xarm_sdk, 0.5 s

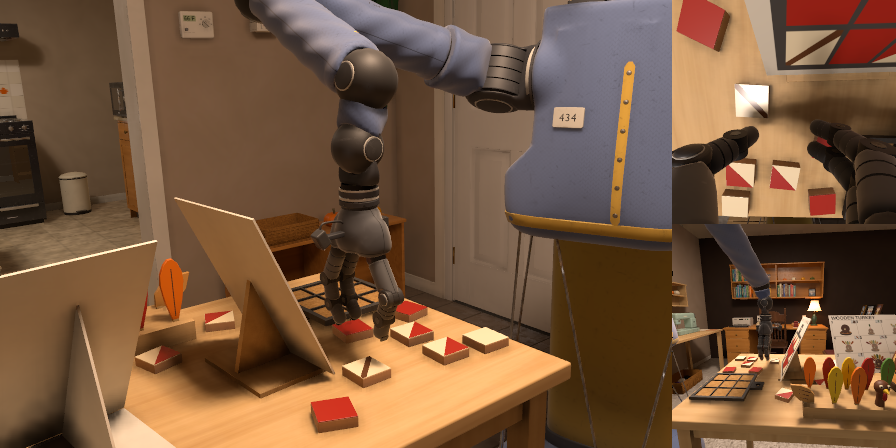R 712 -175 68, -1 -1 -100, -31 -95 1, 63, tips 0 -44 176, 15 42 178, -15 42 178. Camera 1443 356 435, -76 -60 -23, -61 79 -4
arm.set_servo_cartesian([711.6, -175.3, 67.6, 179.4, 0.5, -17.8])
arm.set_gripper_position(351)
arm.move_thumb(0.0, -43.5, 176.3)
arm.move_index(15.2, 41.8, 177.6)
arm.move_middle(-15.2, 41.8, 177.6)

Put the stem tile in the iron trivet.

arm.set_servo_cartesian([720.7, -161.0, 72.8, 179.2, 0.3, -53.1])
arm.set_gripper_position(353)
arm.move_thumb(0.0, -43.8, 176.3)
arm.move_index(15.2, 42.2, 177.6)
arm.move_middle(-15.2, 42.2, 177.6)
